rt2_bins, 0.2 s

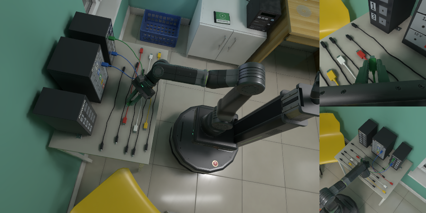R 588 75 854, 50 60 -62, 77 -64 0, 17. Base. Camera 486 435 1754, -4 -37 -93, -98 -17 11

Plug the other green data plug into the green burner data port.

0 118 116 147 129 128 105 255 128 128 128
